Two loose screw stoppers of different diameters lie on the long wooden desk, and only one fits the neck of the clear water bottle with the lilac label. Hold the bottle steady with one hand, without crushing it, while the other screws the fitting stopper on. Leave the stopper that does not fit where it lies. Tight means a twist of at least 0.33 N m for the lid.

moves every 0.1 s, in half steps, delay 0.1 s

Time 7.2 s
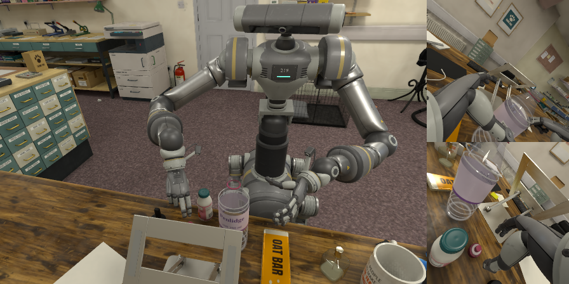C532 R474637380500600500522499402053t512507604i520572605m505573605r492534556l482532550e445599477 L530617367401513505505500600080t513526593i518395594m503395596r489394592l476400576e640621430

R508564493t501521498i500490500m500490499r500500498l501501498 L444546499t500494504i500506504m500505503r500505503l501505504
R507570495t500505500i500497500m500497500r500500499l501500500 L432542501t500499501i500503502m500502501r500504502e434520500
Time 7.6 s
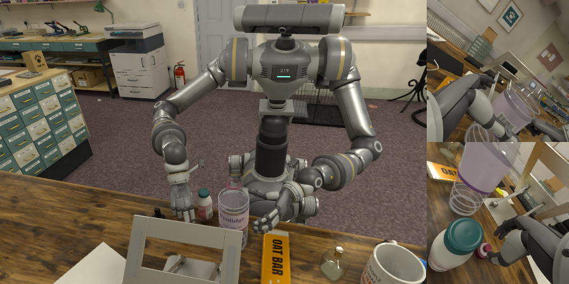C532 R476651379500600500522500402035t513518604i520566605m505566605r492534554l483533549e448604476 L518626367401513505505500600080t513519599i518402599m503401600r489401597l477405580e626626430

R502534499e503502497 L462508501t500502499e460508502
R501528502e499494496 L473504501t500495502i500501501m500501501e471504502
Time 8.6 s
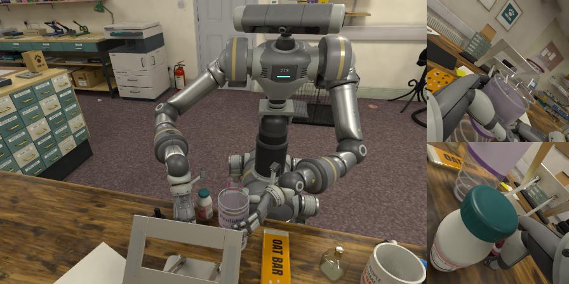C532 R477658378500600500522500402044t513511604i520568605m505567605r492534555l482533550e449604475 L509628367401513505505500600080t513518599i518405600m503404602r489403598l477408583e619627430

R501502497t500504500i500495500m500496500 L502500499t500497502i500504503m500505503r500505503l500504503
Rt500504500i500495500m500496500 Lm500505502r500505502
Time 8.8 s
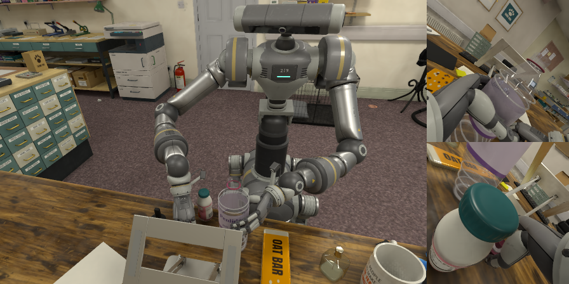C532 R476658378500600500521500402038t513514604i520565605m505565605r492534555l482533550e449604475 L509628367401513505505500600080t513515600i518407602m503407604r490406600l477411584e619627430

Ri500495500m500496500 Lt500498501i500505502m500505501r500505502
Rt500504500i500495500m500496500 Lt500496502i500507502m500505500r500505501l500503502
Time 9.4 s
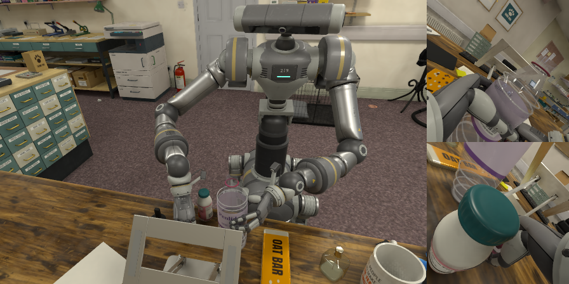C532 R477657378500600500521500402032t513515605i520560605m505560605r492534555l482533550e448604475 L509628367401513505505500600080t513514602i517415606m503417605r490416602l477416588e619627430

R502432499m500495499l501500498 Lm500505500r500505500
R504412499t501512498i499493499m500494499l501500498 Lm500505500r500505500l500503501
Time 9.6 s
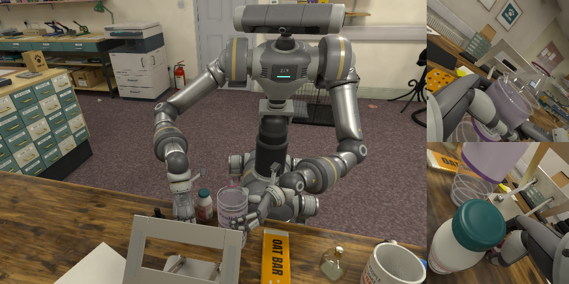C532 R477651378500600500521500402030t513518604i520560605m505561605r492534554l482533549e447601475 L509628367401513505505500600080t513513602i517416606m504420605r490419602l477418589e619627430

R508400497m500493498r500500498l501500498 Lt500496501i500498499m500501500r500502500
R511392496502498499500r500500498l500500498 L500502500t500491503i501500500
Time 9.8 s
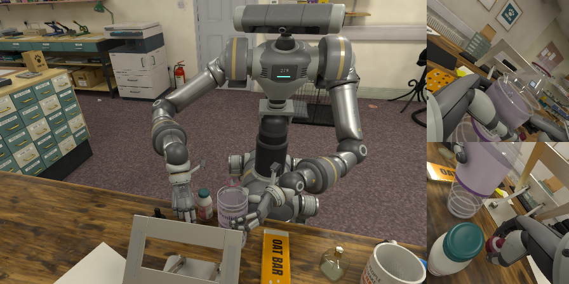C532 R477641378500600499521499402030t513518605i520559606m505560605r492534553l483533548e445597474 L509628367401513505505500600080t513513602i517416606m503421605r490421602l477420590e619627430

R515392495502494499500m500494498r500500498l500500498 Lt500487503i500502500m500502500r500502500
R515394495500494500500 Li500503501m500503500
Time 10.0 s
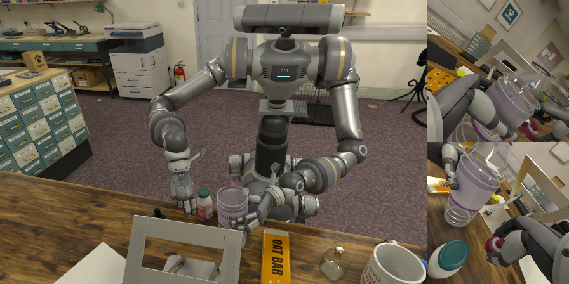C532 R479629377500600500522500402030t513517605i520559606m505560605r492534551l482533546e444594472 L509628367401513505505500600080t513511603i518417606m503420605r490421602l477421590e619627430

R515394495500494500500t501513497r500500498l500500498 L500502500t499486503i500505501m500508500
R519394493500494500500 Lt498487503i500507500r500503500l500503502
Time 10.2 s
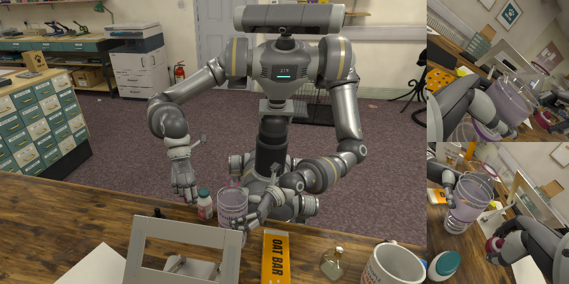C532 R480618377500600500524500403030t513517605i520559606m505560605r492533550l482533545e444590469 L509628367401513505505500600077t514509603i517418606m503420605r490421602l477421590e619627430

R526394491500494500500 L500502500i500506500m500508500
R538400486500494500500r500501498l500501499 Li500503500r500504500
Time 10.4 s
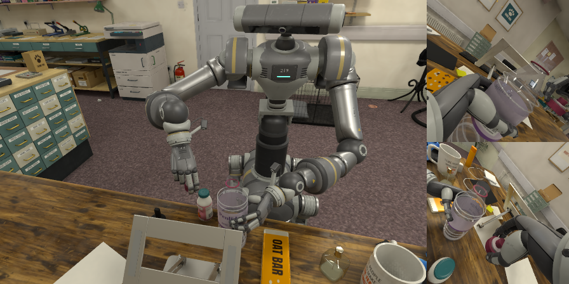C532 R483606376500600500526500403030t513518604i520559606m505560605r492533549l482533544e445587464 L509628367401513505505500600075t514509604i517421606m503421605r490421602l477422591e619627431

R551410482500494500500
R570438475500494500500
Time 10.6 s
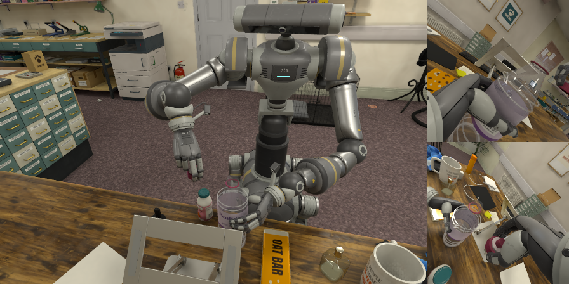C532 R487595374500600500528500404030t513518604i520559606m505560605r492534548l482534544e447584457 L509628367401513505505500600074t514508604i518421606m503421605r490421602l477424591e619627431

R588470468500494500500e548500427
R588500468500494500500e550512438 Lt496489502r500504501
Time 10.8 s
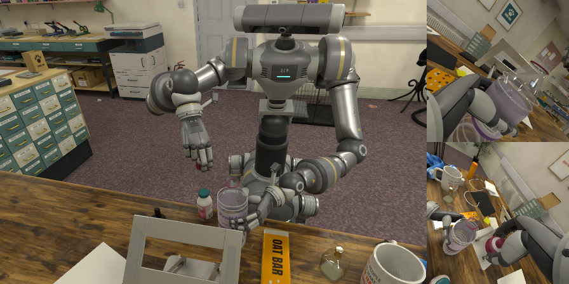C532 R496589372500600500531500405030t513518604i520559606m505560605r492534548l482534543e452584450 L509628367401513505505500600074t514508604i518421606m503422605r490422602l477424591e619627431

R575520473i500493498r500501499l500501499
R549528482500498500500
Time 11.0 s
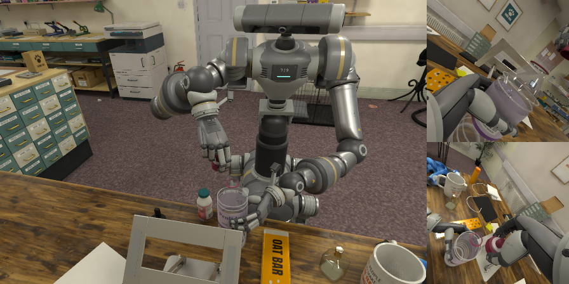C532 R505590368500600500533500406030t513518604i520559606m505560605r492534548l482534543e457585444 L509628367401513505505500600074t514508604i518421606m503422605r490422602l477424591e619627431

R523530492
R508522497
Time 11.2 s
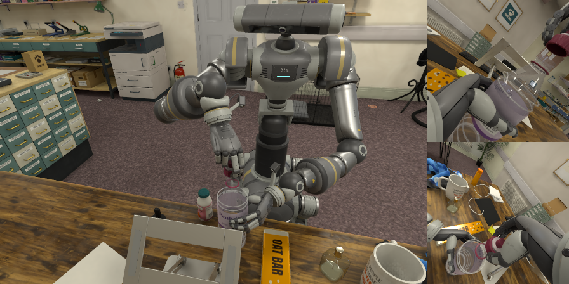C532 R510593367500600500533500406029t513517604i520559605m505560605r492535547l482535543e459587443 L509628367401513505505500600074t514508604i518421606m503422605r490422602l477424591e619627431

R500510500
R500504500
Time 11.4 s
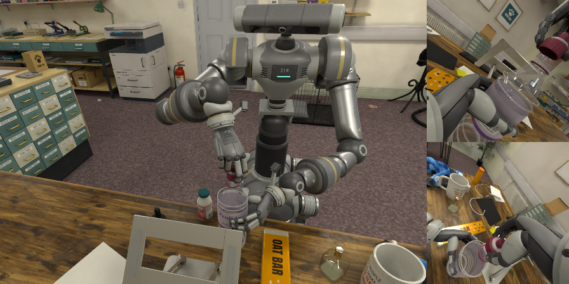C532 R510595367500600500533500406029t513517604i521559605m505560605r492535547l482535542e459587444 L509628367401513505505500600074t514508604i518421606m503422605r489422602l477424591e619627431

hold
hold
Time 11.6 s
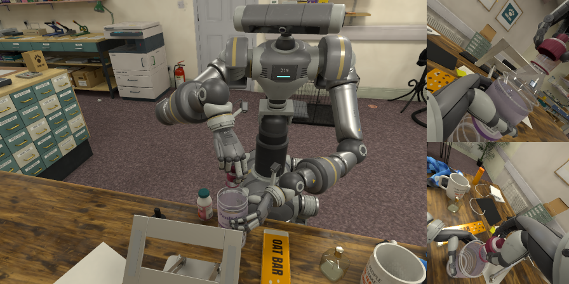C532 R510596367500600500533500406029t513517604i521559605m505560605r492535547l482535542e459587444 L509628367401513505505500600074t513508604i518421606m503422605r489422602l477424591e619627431

R498500501 Lt495490502r501503500
R495502504
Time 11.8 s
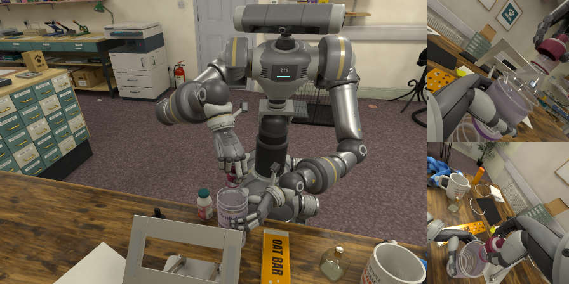C532 R510596367500600500533500406029t513517604i521559605m505560605r492535547l482535542e458587444 L509628367401513505505500600074t513508604i518421606m503422605r490422602l477424591e619627431

R494502506
R496504506
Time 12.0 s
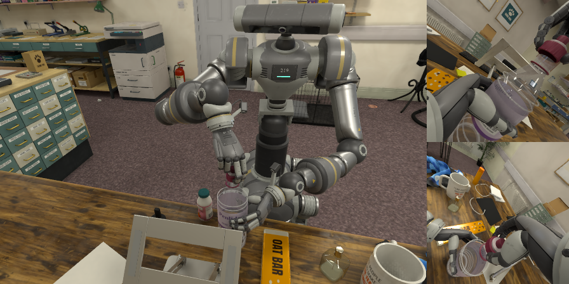C532 R509596367500600500533500406029t513517604i521559605m505560605r492535547l482535542e458587445 L509628367401513505505500600074t513508604i518421606m503422605r490422602l477424591e619627431

R497504503
R498506501
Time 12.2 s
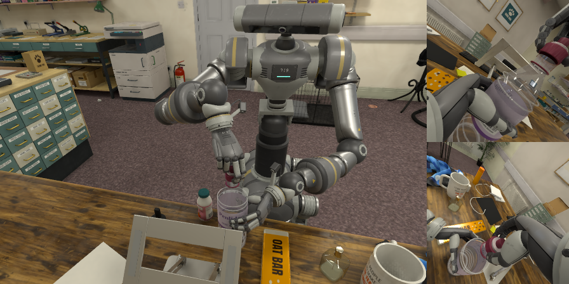C532 R509596368500600500533500406029t513517604i521559605m505560605r492535547l482535542e457588445 L509628367401513505505500600074t513508604i518421606m503422605r490422602l477424591e619627431

R500506500
R500508500
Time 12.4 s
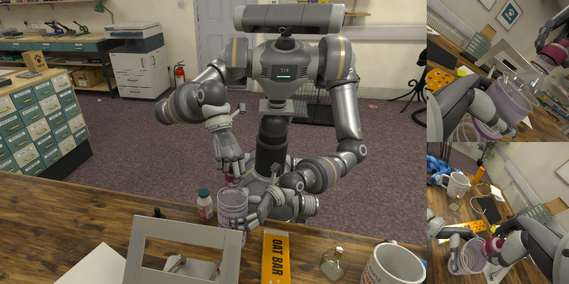C532 R509597368500600500533500406029t513517604i521559605m505560605r492535547l482535542e457588445 L509628367401513505505500600074t513508604i518421606m503422605r490422602l477424591e619627431

R500510500
R500510500
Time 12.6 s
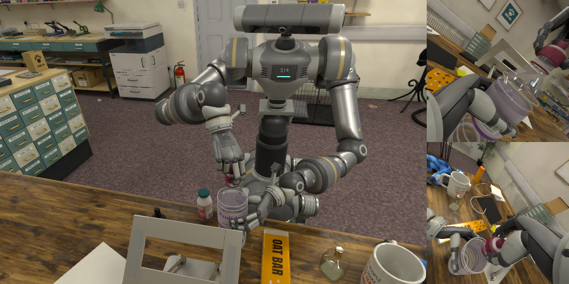C532 R509598368500600500533500406029t513517604i521559605m505560605r492535547l482535542e457588446 L509628367401513505505500600074t513508604i518421606m503422605r490422602l477424591e619627431

R500506500
hold
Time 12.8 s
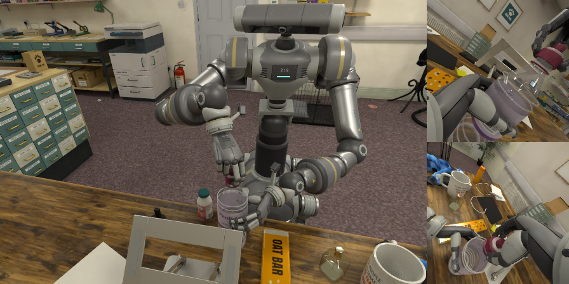C532 R509599368500600500533500406029t513517604i521559605m505560605r492535547l482535542e457589446 L509628367401513505505500600074t513508604i518421606m503422605r490422602l477424591e619627431

Lt497490502m501507500r500503500
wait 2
R499504498t503520495i498491498m499491497r499501500l500500501
R499508498t503524493i498489497m499489496
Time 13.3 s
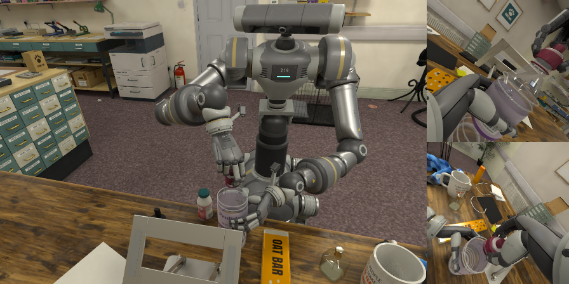C532 R509599368500600500533500406029t513517604i521559605m505560605r492535547l482535542e457589446 L509628367401513505505500600074t513508604i518421606m504422605r490422602l477424591e619627431

R500508500500508500500t503525492i498488497m500488496
R498504501500522500500
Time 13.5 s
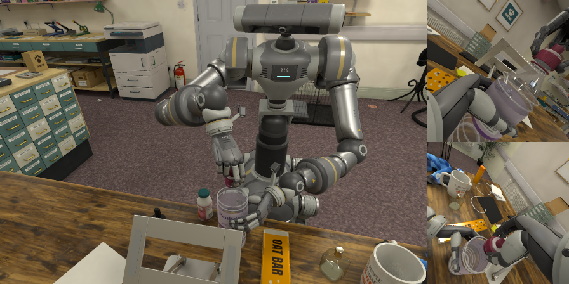C532 R509599368500600500533500405028t513518604i520559605m504559605r491536547l481535543e457589446 L509628367401514505505500600074t513508604i518421606m504421605r490421602l477424591e619627430

R500504500500540500500
R499504498500558500500
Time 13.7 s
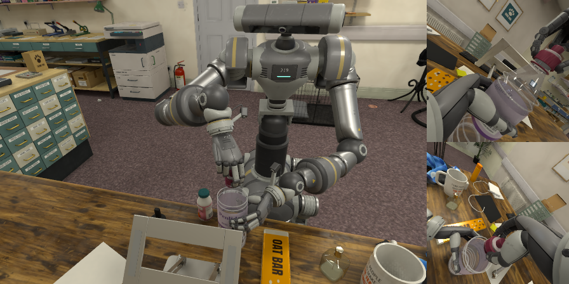C532 R509600368500600500522500403028t514518604i520559605m505560605r491536547l481535543e458589446 L509628367401514505505500600074t513508604i518421606m504421605r490421602l477424591e619627430

R499504498502574499500
R500506500502590499500e529488462
